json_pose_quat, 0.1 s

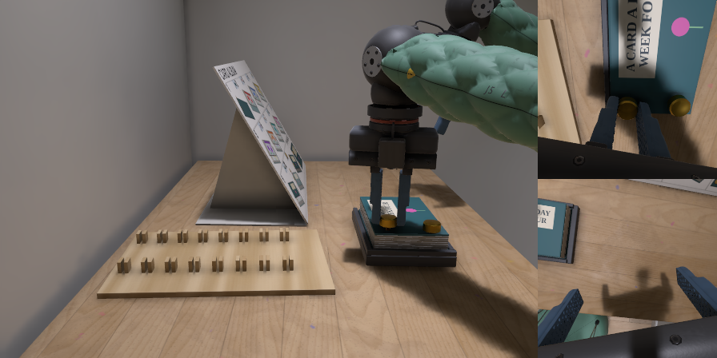R 505 -281 963, 34 -3 -94, 34 -93 15, 110. L 609 -5 867, 0 0 -100, -98 20 0, 22. Base. Camera 732 635 1092, 6 -96 -26, -100 -6 -1
{"right": {"position": [0.505, -0.281, 0.963], "rotation": [0.046, 0.967, 0.185, 0.166], "gripper": 0.110}, "left": {"position": [0.609, -0.005, 0.867], "rotation": [0.001, 0.631, -0.775, -0.001], "gripper": 0.022}, "base": [0.000, 0.000, 0.000]}

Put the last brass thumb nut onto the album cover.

{"left": {"position": [0.608, -0.005, 0.863], "rotation": [0.001, 0.618, -0.786, -0.002], "gripper": 0.000}}
